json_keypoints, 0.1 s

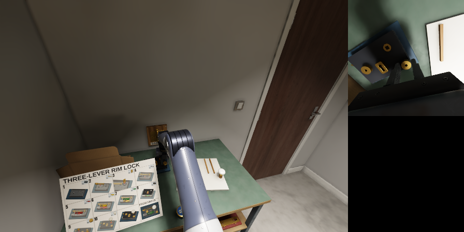R 663 -16 62, -1 1 -100, -25 -97 0, 31. Base. Camera 29 125 776, 84 -27 -47, -31 -95 0
{"arm": {"points": [663.2, -17.1, 182.3, 668.9, 8.2, 62.4, 656.1, -41.1, 62.2]}, "base": [0.0, 0.0, 0.000]}

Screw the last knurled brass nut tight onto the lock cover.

{"arm": {"points": [662.4, -17.7, 182.0, 668.8, 7.9, 62.2, 655.8, -41.3, 61.8]}, "base": [0.1, -0.1, 0.000]}
